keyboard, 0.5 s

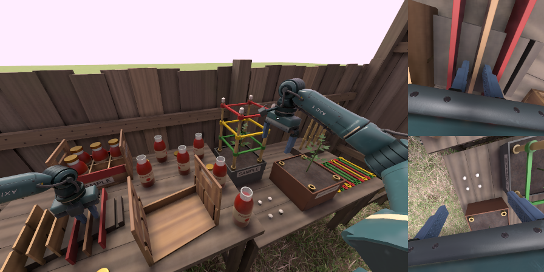R 291 299 468, 0 100 -1, -34 1 94, 110. L -425 515 287, 0 100 0, 86 0 50, 26. Base. Camera 563, 0 50 87, 100 0 0

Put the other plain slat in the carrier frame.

L> f1 x26
